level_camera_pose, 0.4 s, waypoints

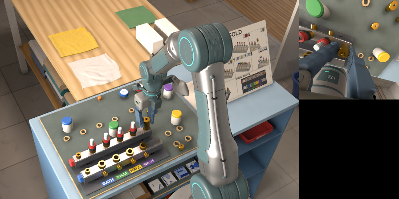R 54 1075 971, 0 100 0, 83 0 56, 29. Base. Camera 1172, 4 70 71, 100 -5 0
R513769493500600500583500556029 B500500500

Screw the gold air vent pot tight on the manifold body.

R514768493500600500584500555044
